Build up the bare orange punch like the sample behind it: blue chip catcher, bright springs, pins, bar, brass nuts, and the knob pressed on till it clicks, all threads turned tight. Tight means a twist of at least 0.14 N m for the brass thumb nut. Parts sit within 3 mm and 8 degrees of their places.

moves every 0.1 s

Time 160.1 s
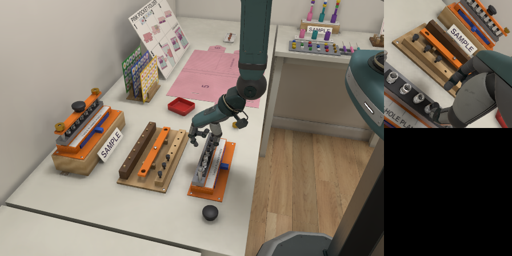C537 R505649427500600500403500524022t515521624i515573625m506543574e539509423

R456498506500499500500
R449505501500497500500
R451508495500496500500
R460507492500497501500
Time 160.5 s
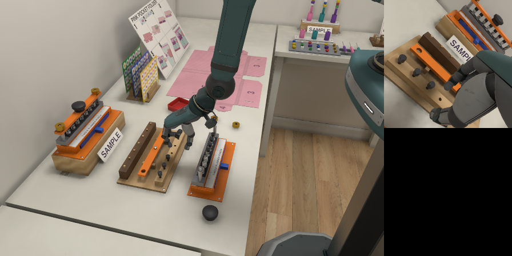C537 R485651427501600500402501520022t515521624i515573625m506543574e536513421

R471506492500497501500
R484504495
hold
hold
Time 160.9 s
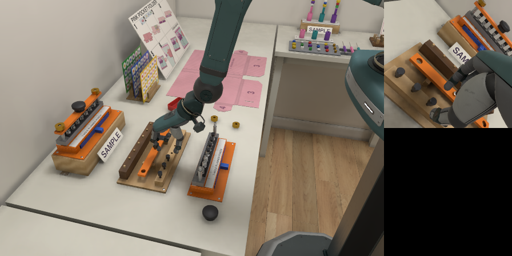C537 R479653425500600500402500518022t515521624i515573625m506543574e534516419

hold
R500506498t500505500i500497501
R500512497
R500514497500499500500t500505500i500496500
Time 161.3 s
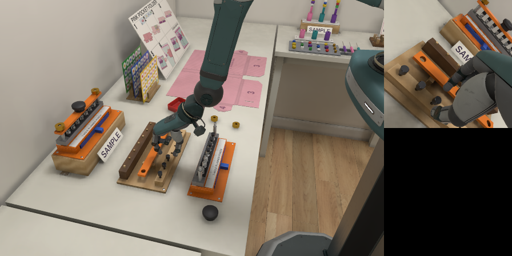C537 R479656425500600500402500518017t515525624i515571626m506543574e533518419

R500513499t500504500i500494500
R500508500t500504500i500494500
R500503500t500504500i500495500
Rt500504500i500494500
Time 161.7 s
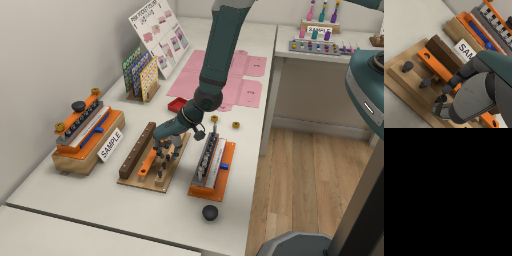C537 R479659424500600500401500517009t515530624i516564626m506543574e532522419

Rt500504500i500494500
Rt499504500i500494500
Rt500504500i501493500
Rt500504500i501493500
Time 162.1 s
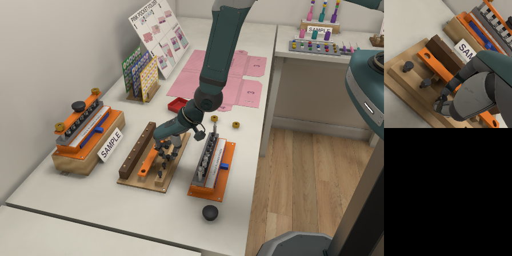C537 R479659424500600500401500517003t515533625i516558626m506543574e532522419

Rt500502499i500496498
R500500500t501506498i501493497m500500498
Rt501511496i502490495m500500497
Rm500500497
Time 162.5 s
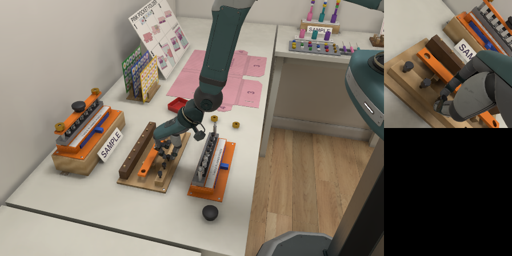C537 R479659424500600500401500517001t515534624i516557625m506544572e532522419

R500498500t501511497i502490497m500500497
R500490500m500500497
R501479500m500500497
R504466500i501489496m500500497
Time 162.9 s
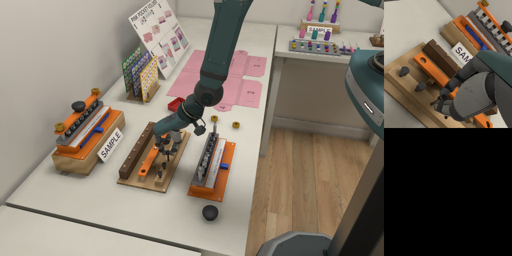C537 R479653424500600500401500517001t515535624i517557626m506544569e534518418

R511460499
R526468497m500500497
R540481496500501500500
R546493495
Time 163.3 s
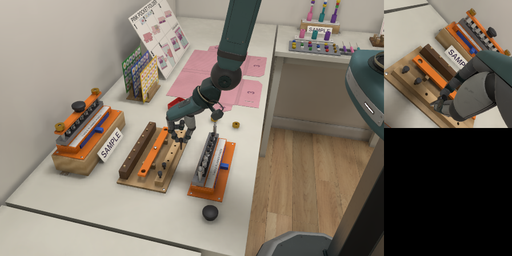C537 R491641423499600500402499518001t515534624i516557626m506544566e541504418

R543500494m500500497
R533503494500500499500
R522503495
R513502497
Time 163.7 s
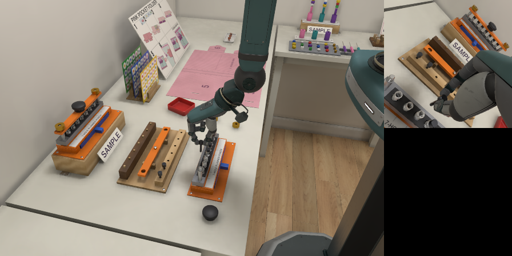C537 R504642421500600500402500518001t515534624i516557626m507544563e542502418

R507501498
hold
hold
hold
R503503499
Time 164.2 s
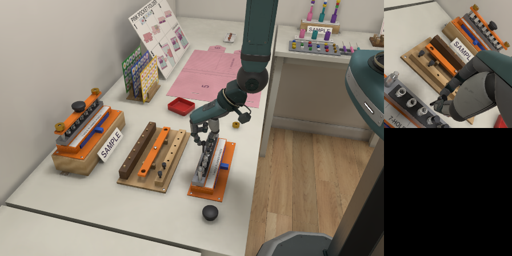C537 R505642420500600500402500518001t515534624i516557626m507544563e542502417

R506506498
R506508498
R504510499
R501512499500500500500
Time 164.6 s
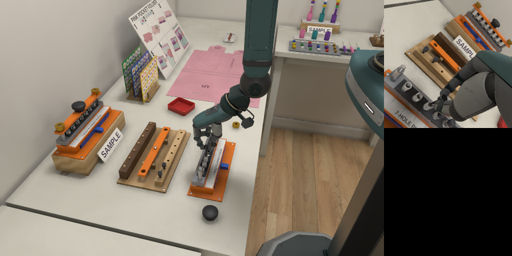C537 R507646420500600500402500518001t515534624i516557626m507544563e540505418

R501513499t503511497m500501499
R500510500
R500509500
R500510500
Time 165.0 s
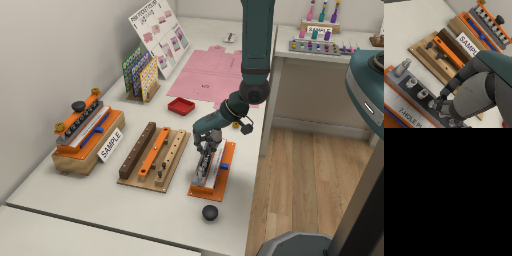C537 R507651420500600500402500518002t516534624i516557626m507545562e538509418

R500511500
R500507500
hold
R500500500
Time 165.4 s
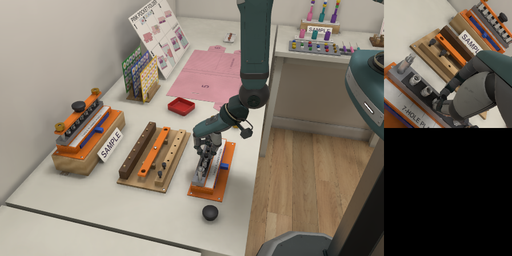C537 R507653420500600500402500518002t516534624i516557626m507545562e536512418

hold
Rt500508498i501493498
Rt500503499i500497499
Rt500499500i500501500
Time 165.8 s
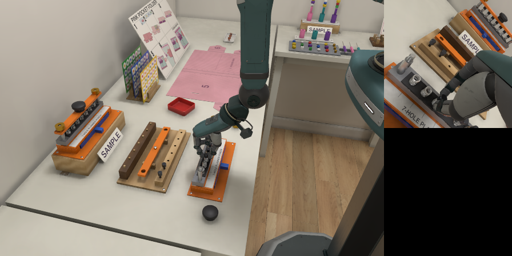C537 R507653420500600500402500518003t516534624i516558626m507545562e536512418

Rt501497500i500503500
Rt500495500i499505500
Rt500486499i499516499m500499505
Rt499489500i499513500m500499504
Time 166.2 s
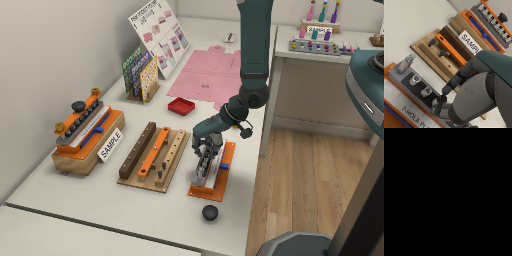C537 R507653420500600500402500518016t516525624i515568625m507544565e536512418

Rt499493500m500499508
Ri500502500m500500506
Rm500500506
Rm500500502
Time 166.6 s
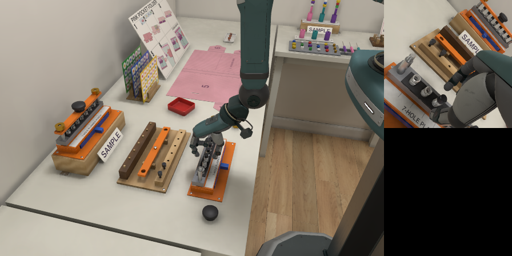C537 R507653420500600500402500518022t515521624i515573625m507544572e536512418

Rm500500502
R500498500m500500502
R498492501
R493487502
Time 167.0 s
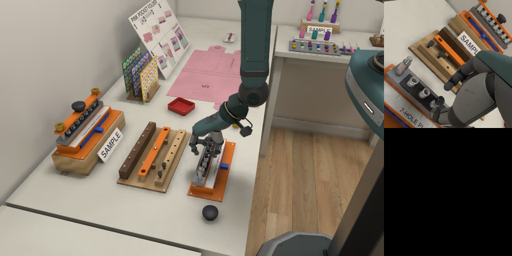C537 R506651420500600500402500518022t515521624i515573625m507543574e537511418

R480489505
R467495507
R459501504500499500500
R457504499500498500500
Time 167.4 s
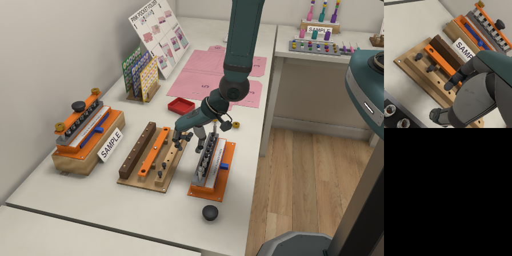C537 R492650422500600500401500517022t515521624i515573625m507543574e537510418

R460507492500497500500
R464507488500496500500
R471507489500497500500
R479505491500498501500
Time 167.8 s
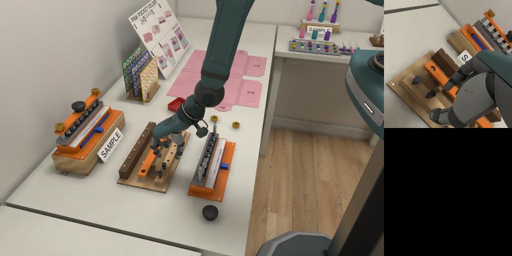C537 R478652418501600500401501512022t515521624i515573625m507543574e534515415

R489502495500499501500
hold
hold
hold
R500506498500499500500t500505500i500495500
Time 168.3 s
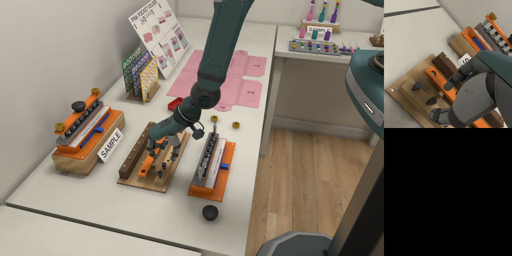C537 R477653417500600500401500512022t515521624i515573625m507543574e533517414

R500512496
R500514497t500505500i500495500
R500513499t500505500i500495500
R500508500t500504500i500495500
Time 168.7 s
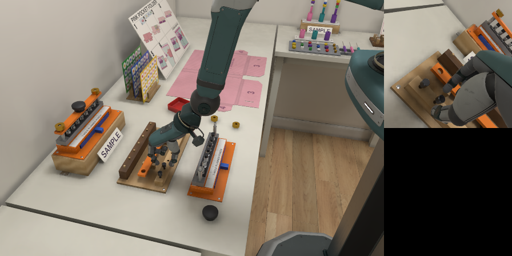C537 R476658416500600500401500511014t515526624i515567625m507543574e532521413

R500503500t500504500i500495500
Rt500504500i501495500
Rt500504500i501495500
Rt500505500i501495500
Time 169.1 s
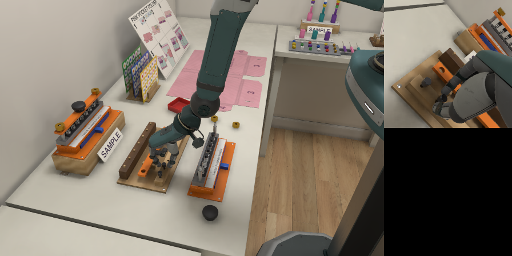C537 R476659416500600500401500511006t515531624i516561626m507543574e531522413

Rt499505500i500495500
Rt499505500i500495500
Rt500503499i500496499
Rt501506498i501493497m500500498
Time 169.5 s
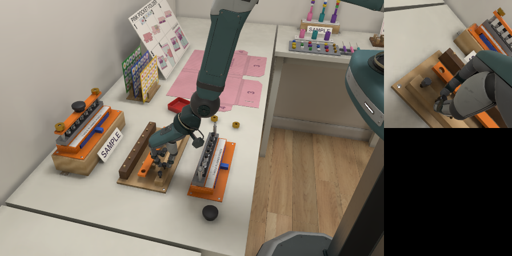C537 R476659416500600500401500511002t515534625i516558626m507544574e531522414

Rt502510496i502489495m500500497
Ri502490496m500500497
R500498500t502511497i502489497m500500497
R500490500t501511497m500500497
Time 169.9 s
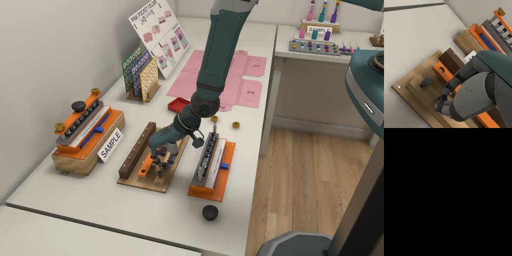C537 R476658416500600500401500511001t515534624i516557625m507544571e531522414

R501479500m500500497
R505466500
R512460500m500500497
R526468501500501500500
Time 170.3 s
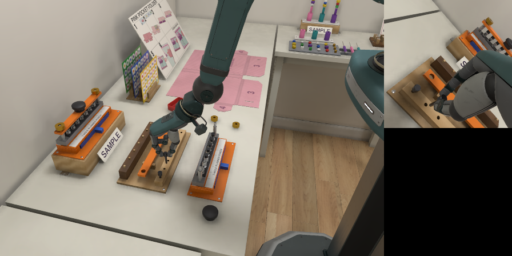C537 R479646416500600500401500511001t515534624i516557626m507544568e536510413

R540481502
R546493500t502511497m500500497
R544500498500501499500
R534503497
